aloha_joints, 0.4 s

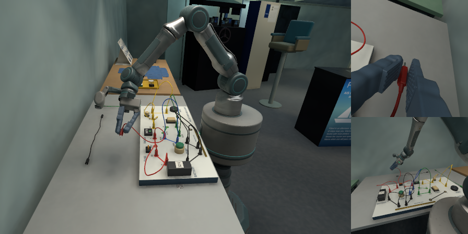R joints -36 36 102 76 44 48, 456 509 184, -10 75 -65, 96 24 13, 12. Torso joints 192. Base. Camera 106 1207 629, 17 -88 -44, -97 -22 7
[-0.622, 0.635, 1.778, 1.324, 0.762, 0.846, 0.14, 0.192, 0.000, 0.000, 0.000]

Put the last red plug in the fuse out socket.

[-0.726, 0.386, 1.826, 0.593, 0.670, 1.315, 0.09, 0.192, 0.000, 0.000, 0.000]
